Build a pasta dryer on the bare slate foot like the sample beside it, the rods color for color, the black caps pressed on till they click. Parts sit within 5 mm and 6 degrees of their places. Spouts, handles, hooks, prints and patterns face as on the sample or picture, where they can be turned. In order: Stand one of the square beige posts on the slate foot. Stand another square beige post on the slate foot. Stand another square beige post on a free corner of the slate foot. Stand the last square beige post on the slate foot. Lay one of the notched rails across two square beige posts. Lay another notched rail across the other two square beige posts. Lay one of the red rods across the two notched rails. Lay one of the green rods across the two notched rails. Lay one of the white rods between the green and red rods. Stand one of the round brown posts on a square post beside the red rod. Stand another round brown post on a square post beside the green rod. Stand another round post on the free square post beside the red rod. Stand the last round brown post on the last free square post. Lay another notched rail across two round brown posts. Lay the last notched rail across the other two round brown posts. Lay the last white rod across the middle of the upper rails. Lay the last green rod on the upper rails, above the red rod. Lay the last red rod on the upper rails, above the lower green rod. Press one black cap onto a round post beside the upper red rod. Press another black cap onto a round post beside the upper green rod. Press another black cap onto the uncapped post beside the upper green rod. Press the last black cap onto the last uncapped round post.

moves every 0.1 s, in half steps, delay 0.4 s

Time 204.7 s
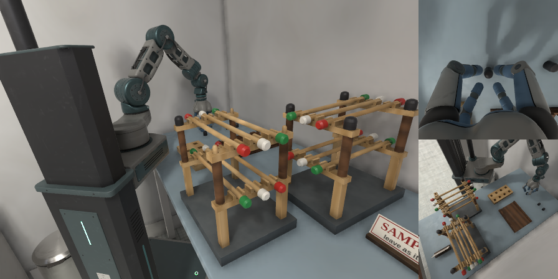C521 R486596540500600500591500459039t500471657i529500658m500529657r471500657e450479505

R500512500t500506500i495500500m500495500r506500500
Rt500505500i495500500m500495500r506500500
R500502500t500506500i494500500m500495500r506500500
R500500500t500501500i494500500m500499500r506500500
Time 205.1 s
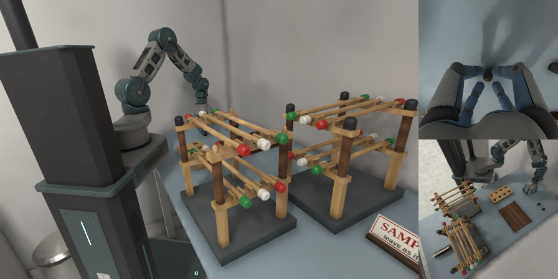C521 R486602540500600500591500459030t500475658i524500658m500524658r475500658e453482507

R500492498t500505497i493500496m500492496r508500496
R500482492t500513492i480500488m500479488r520500488
R504468472t500521487i469500479m500468480r531500479
R511458450t500522487i468500478m500467478r533500478e483472460
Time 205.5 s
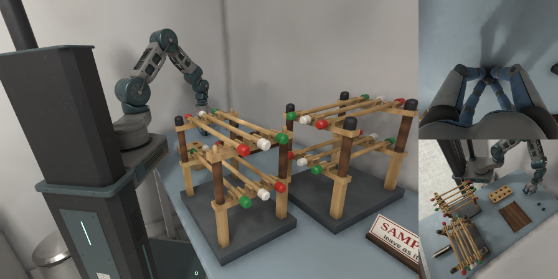C521 R486603540500600500591500459021t500481658i520500658m500521658r480500658e453483507

R517452428t500521488m500468479r532500479
R519450414
R521450408498498500500t500520489
R521450406
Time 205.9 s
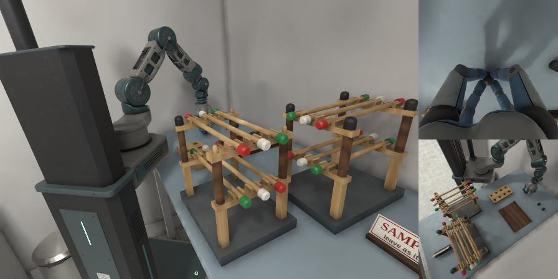C521 R487598535500600500591500459017t500483656i518500657m500518657r482500657e451478502

R521450408498498500500
R521448406
R521448408500498502500
R521448408
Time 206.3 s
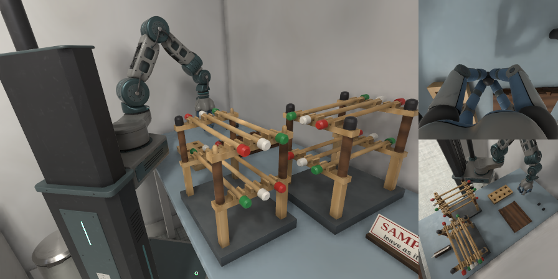C521 R491587517500600500592500460016t500483656i517500657m500518657r482500657e447470489

R521448408498498500500
R521446410498498500500
R519446410
R521448408
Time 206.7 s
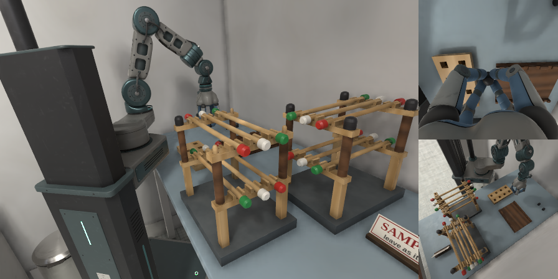C521 R495576497500600501592500461016t500483656i517500657m500518657r482500657e441465478

R523448408498498502500
R521448408
R521448408498498500500
R521448408
